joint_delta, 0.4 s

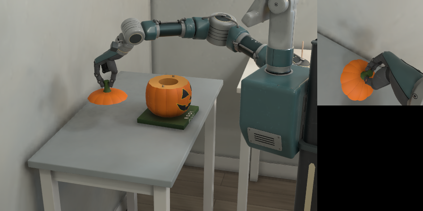R joints 105 17 -96 74 77 -66 49, 678 44 155, 0 1 -100, 98 22 1, 14, tips 15 28 124, 24 57 126, 6 57 125, -10 42 57, -22 41 51. Torso joints 522. Base. Camera -503 1350 841, 54 -74 -41, -81 -58 -2

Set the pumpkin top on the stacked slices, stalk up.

R568599539610549428487486t502515496i498491497m500493497r500500500l500501499 B500500500
